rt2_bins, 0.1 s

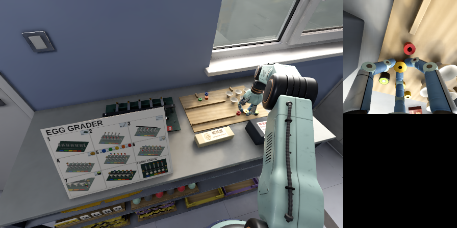R 549 -385 22, 0 1 -100, 99 -15 0, 23, tips 0 -19 146, 17 10 146, -17 9 145. Base. Head -15 48. Camera 45 190 704, 65 -17 -74, -26 -97 0

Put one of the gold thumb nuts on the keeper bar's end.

0 128 128 128 128 128 128 241 128 128 128 128 128 128 128 128 128 128 128 128 128 128
